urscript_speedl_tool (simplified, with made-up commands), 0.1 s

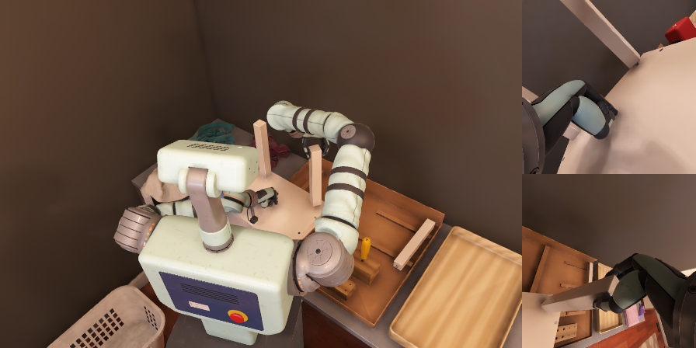R 101 892 1016, 9 99 -13, 97 -6 25, 27, tips 10 11 104, 17 51 105, 1 51 106. L -53 1129 1022, 33 91 26, -71 42 -56, 0, tips 18 -37 68, 14 -41 105, 5 -37 62. Base. Camera 1373, -6 69 72, 100 9 0

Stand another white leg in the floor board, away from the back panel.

right: speedl(in_tool([0.003, 0.001, -0.013, 0.00, 0.00, 0.00]), a=5)
right: rq_move(216)
right: set_thumb([0.000, 0.000, 0.000])
right: set_index([0.000, 0.000, 0.000])
right: set_middle([0.000, 0.000, 0.000])
left: speedl(in_tool([0.000, 0.000, 0.000, 0.00, 0.00, 0.00]), a=5)
left: rq_move(255)
left: set_thumb([0.000, 0.000, 0.000])
left: set_index([0.000, 0.000, 0.000])
left: set_middle([0.000, 0.000, 0.000])
set_base([0.000, 0.000, 0.00])
